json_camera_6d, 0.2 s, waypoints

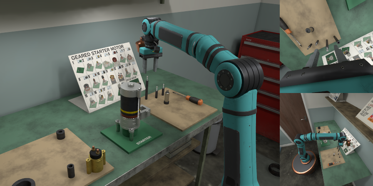R 52 -119 1314, -4 90 43, -87 18 -45, 50. Base. Camera 654, 4 -90 -44
{"arm": {"position": [0.052, -0.119, 1.314], "rotation": [0.487, 0.391, -0.781, -0.873, 0.180, -0.454], "gripper": 0.050}, "base": [0.000, 0.000, 0.000]}

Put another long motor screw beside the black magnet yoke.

{"arm": {"position": [0.045, -0.123, 1.332], "rotation": [0.480, 0.397, -0.783, -0.877, 0.177, -0.447], "gripper": 0.050}, "base": [0.000, 0.000, 0.000]}
